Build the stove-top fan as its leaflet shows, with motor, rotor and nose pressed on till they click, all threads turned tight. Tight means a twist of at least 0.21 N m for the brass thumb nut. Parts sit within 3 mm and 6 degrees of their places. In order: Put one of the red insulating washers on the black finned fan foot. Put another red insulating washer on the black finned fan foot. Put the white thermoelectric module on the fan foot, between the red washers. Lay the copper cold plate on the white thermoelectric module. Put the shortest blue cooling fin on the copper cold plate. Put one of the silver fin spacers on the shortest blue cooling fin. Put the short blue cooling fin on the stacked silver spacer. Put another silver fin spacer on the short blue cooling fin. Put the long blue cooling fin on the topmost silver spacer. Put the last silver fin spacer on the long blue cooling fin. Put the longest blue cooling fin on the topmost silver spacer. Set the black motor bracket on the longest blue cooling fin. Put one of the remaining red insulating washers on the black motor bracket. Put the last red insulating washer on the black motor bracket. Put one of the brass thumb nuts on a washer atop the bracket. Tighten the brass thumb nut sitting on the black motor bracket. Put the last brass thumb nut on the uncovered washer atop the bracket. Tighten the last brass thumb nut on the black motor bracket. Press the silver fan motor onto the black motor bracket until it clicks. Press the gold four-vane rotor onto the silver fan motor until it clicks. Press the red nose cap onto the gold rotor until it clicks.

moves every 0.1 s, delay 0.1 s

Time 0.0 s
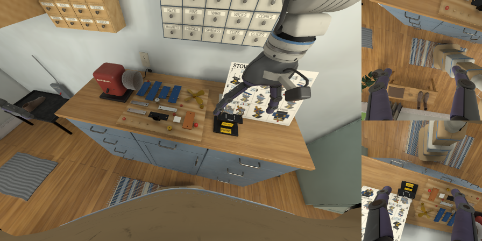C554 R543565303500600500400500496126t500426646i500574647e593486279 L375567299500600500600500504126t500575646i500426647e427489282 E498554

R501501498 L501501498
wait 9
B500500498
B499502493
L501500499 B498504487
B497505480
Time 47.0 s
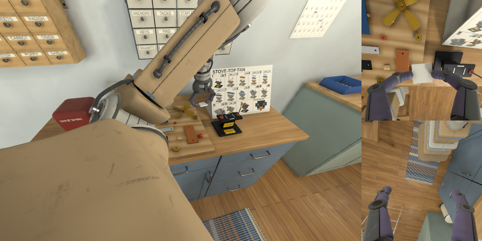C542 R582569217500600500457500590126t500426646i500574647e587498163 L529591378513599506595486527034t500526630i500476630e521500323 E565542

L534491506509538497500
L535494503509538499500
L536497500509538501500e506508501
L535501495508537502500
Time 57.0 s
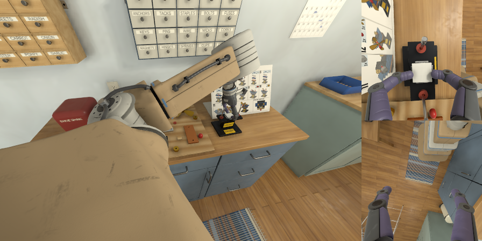C542 R582569217500600500457500590126t500426646i500574647e587498163 L567609377528596500523493403033t500526630i500476631e531525329 E565542

hold
L499501499
hold
L499501498501500500500
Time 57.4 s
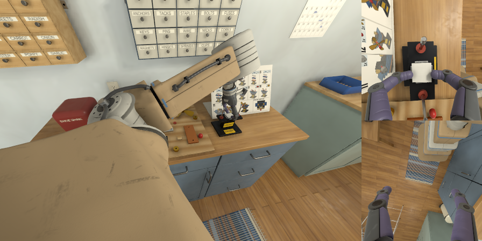C542 R581569217500600500457500590126t500426646i500574647e587498163 L567609377528596500523493403033t500525630i500475631e531525329 E565542

L499502498503500501500
L499502498505500501500
L499502498505500501500
hold
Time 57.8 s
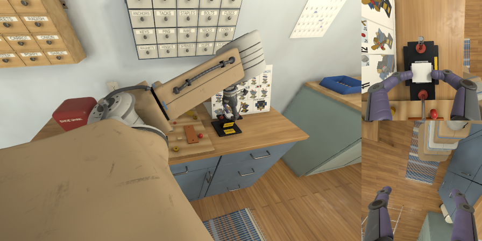C542 R582569217500600500457500590126t500426646i500574647e587498163 L567609377527596505523498403033t500525630i500475631e533525325 E565542

L499501499501500500500
hold
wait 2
L499501500
hold
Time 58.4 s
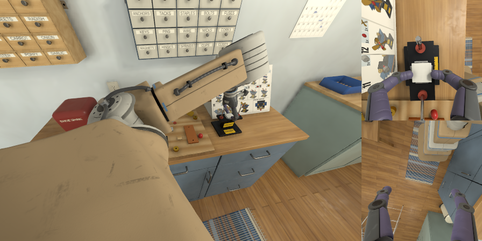C542 R582569217500600500457500590126t500426646i500574647e587498163 L567610377527596506523500403033t500525630i500475631e534525324 E565542

hold
hold
Lt500497499i500505498
Lt500499500i500501500
Lt500502500i500498500
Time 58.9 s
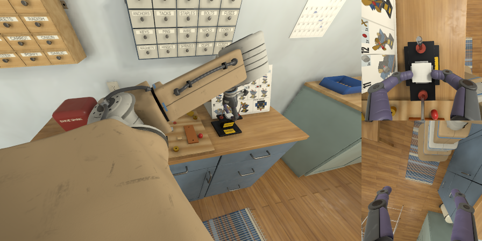C542 R582569217500600500457500590126t500426646i500574647e587498163 L567610377527596506523500403033t500525630i500475631e534525324 E565542

Lt500505500i500495500
Lt500507500i500492500
L499500499t500504500i500492500
Lt500502500
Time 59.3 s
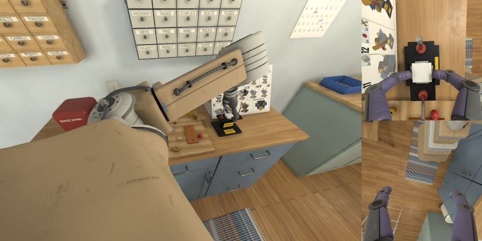C542 R581569217500600500457500590126t500426646i500574647e587498163 L567610377527596506523500403044t500531630i500471631e534525324 E565542

Li500499500
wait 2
L499499499i500501500
L499498499
L499496499
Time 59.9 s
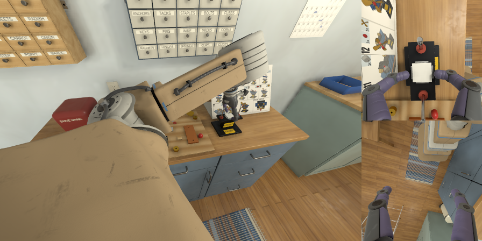C542 R581569217500600500457500590126t500426646i500574647e587498163 L567609377527596506523500403047t500532630i500468631e534525324 E565542

L499494498
L499494498
hold
hold
